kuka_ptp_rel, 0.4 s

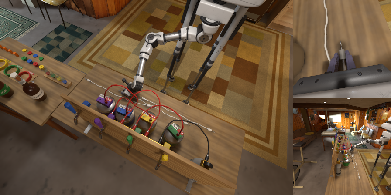R joints 75 74 -110 84 -140 80 111, 699 -399 16, 3 -57 -82, -100 -6 1, 22. Torso joints 664. Base. Camera 1187 5 1085, -44 -17 -88, -45 89 5

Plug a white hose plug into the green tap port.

PTP_REL {A1 0.23, A2 0.52, A3 0.34, A4 0.69, A5 0.39, A6 0.52, A7 -0.14}
GRIP(0.4)
